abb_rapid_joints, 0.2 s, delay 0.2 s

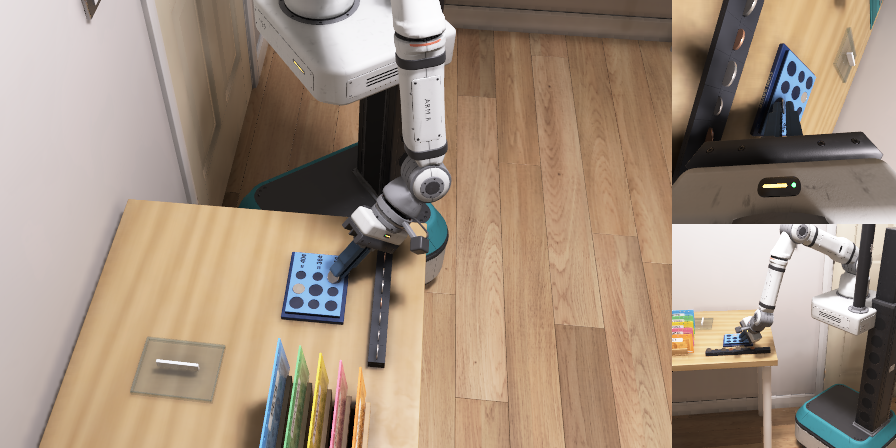R joints -81 59 104 -81 46 -115, 304 500 38, 72 -1 -69, 69 -1 72, 5. Torso joints 541. Base. Camera 699 1153 1123, -32 -54 -78, -86 51 0
MoveAbsJ [-80.6,59.0,103.5,-81.2,46.1,-114.6], vmax, fine, tool0;
g_MoveTo 5.2;
Set_torso [541.1];
Set_base [0.0,0.0,0.0];

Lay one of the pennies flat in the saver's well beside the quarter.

MoveAbsJ [-82.1,56.4,106.4,-81.9,44.3,-109.8], vmax, fine, tool0;
g_MoveTo 12.2;
